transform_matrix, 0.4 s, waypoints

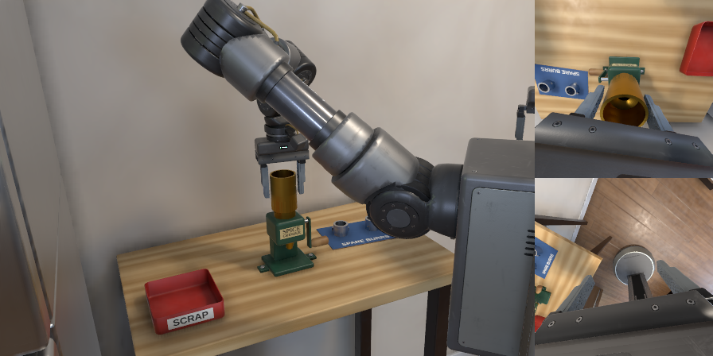R 456 29 1114, 0 0 -100, 0 -100 0, 110. L 278 555 1029, 0 0 -100, -56 83 0, 67. Camera -648 154 1436, 85 40 -35, 41 -91 -6
right matrix: 1.000 0.001 0.000 0.456 0.001 -1.000 0.000 0.029 0.000 0.000 -1.000 1.114; gripper: 0.110
left matrix: -0.830 -0.558 0.000 0.278 -0.558 0.830 0.001 0.555 -0.001 0.001 -1.000 1.029; gripper: 0.067

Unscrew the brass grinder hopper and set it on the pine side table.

right matrix: 1.000 0.000 -0.001 0.456 0.000 -1.000 0.000 0.029 -0.001 0.000 -1.000 1.114
left matrix: -0.930 0.367 0.001 0.278 0.367 0.930 0.000 0.556 -0.001 0.000 -1.000 1.030
